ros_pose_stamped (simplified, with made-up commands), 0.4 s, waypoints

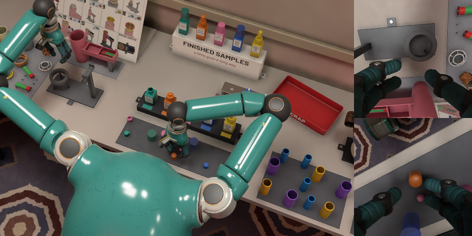R 305 -35 53, -2 0 -100, 45 89 -1, 27, tips 0 -23 146, 12 22 147, -12 22 147. L 456 483 183, 0 0 -100, 17 99 0, 28, tips 0 23 146, 12 -22 147, -12 -22 146. Base. Camera -477 -301 1520, 52 18 -84, 35 -94 2
right_pose: {position: {x: 0.3053, y: -0.0349, z: 0.0532}, orientation: {x: -0.232, y: -0.973, z: 0.001, w: 0.008}}
right_gripper: {position: 0.0273}
right_thumb: {thumb_x: 0.0000, thumb_y: -0.0228, thumb_z: 0.1456}
right_index: {index_x: 0.0115, index_y: 0.0217, index_z: 0.1467}
right_middle: {middle_x: -0.0115, middle_y: 0.0216, middle_z: 0.1471}
left_pose: {position: {x: 0.4557, y: 0.4828, z: 0.1829}, orientation: {x: 0.086, y: 0.996, z: -0.001, w: 0.001}}
left_gripper: {position: 0.0281}
left_thumb: {thumb_x: 0.0000, thumb_y: 0.0232, thumb_z: 0.1460}
left_index: {index_x: 0.0115, index_y: -0.0222, index_z: 0.1470}
left_middle: {middle_x: -0.0115, middle_y: -0.0219, middle_z: 0.1463}
base: {forward: 0.0000, left: 0.0000, turn_left: 0.000}

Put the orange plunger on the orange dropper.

right_pose: {position: {x: 0.3079, y: -0.0322, z: 0.0401}, orientation: {x: -0.233, y: -0.972, z: 0.001, w: 0.008}}
right_gripper: {position: 0.0271}
right_thumb: {thumb_x: 0.0000, thumb_y: -0.0228, thumb_z: 0.1459}
right_index: {index_x: 0.0115, index_y: 0.0216, index_z: 0.1468}
right_middle: {middle_x: -0.0115, middle_y: 0.0215, middle_z: 0.1473}
left_pose: {position: {x: 0.4557, y: 0.4827, z: 0.1829}, orientation: {x: 0.086, y: 0.996, z: -0.001, w: 0.001}}
left_gripper: {position: 0.0283}
left_thumb: {thumb_x: 0.0000, thumb_y: 0.0232, thumb_z: 0.1459}
left_index: {index_x: 0.0115, index_y: -0.0218, index_z: 0.1470}
left_middle: {middle_x: -0.0115, middle_y: -0.0220, middle_z: 0.1462}
base: {forward: -0.0001, left: -0.0002, turn_left: 0.000}
